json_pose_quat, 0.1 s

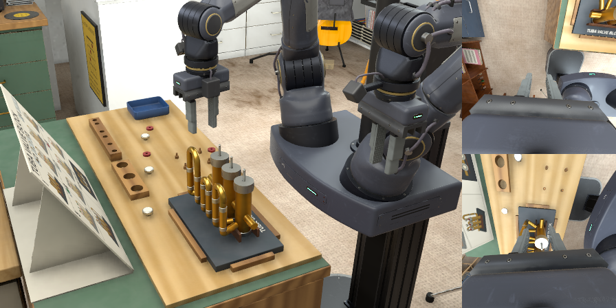R 435 0 1062, 0 1 -100, -98 -17 0, 41. L 267 378 1124, -1 0 -100, 0 -100 0, 29. Base. Camera 856 996 1583, -39 -79 -48, -90 44 1
{"right": {"position": [0.435, 0.000, 1.062], "rotation": [0.002, -0.766, 0.643, 0.001], "gripper": 0.041}, "left": {"position": [0.267, 0.378, 1.124], "rotation": [0.001, 1.000, 0.000, -0.003], "gripper": 0.029}, "base": [0.000, 0.000, 0.000]}

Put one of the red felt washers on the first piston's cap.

{"right": {"position": [0.445, -0.049, 1.038], "rotation": [0.001, -0.801, 0.599, 0.000], "gripper": 0.033}, "left": {"position": [0.267, 0.377, 1.124], "rotation": [0.000, 1.000, 0.000, -0.002]}}
